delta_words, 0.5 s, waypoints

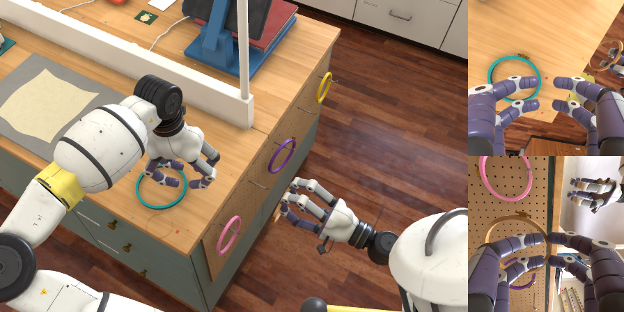R 107 1239 676, -85 -8 52, 5 -100 -7, 6, tips 29 -17 210, 29 15 211, -29 17 211, -29 -17 211. L -179 1108 662, 8 100 -5, 98 -8 -16, 29, tips 29 27 211, 29 -27 210, -29 -27 210, -29 27 211. Camera 2016, -3 83 55, 100 4 0

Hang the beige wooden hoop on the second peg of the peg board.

R left 10 down 18 away 15 tipnear 4 tipright 3 close 6t500507496i500488493m500487494r500514493 L left 23 down 8 near 1 tipaway 3 tipleft 5 open 1i500499500m500500500r500501499
